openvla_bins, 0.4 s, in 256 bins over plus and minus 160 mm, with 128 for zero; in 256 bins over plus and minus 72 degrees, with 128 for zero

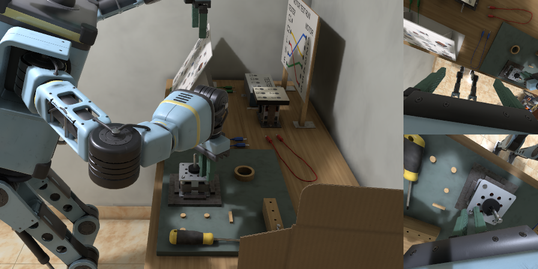R 14 103 1135, -2 87 49, -65 -39 66, 15. L -9 -322 1327, -3 88 48, 19 48 -86, 110. Base. Camera 734, 3 -88 -48

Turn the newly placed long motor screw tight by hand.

128 128 128 128 125 127 1 128 128 128 128 128 128 255 128 128 128
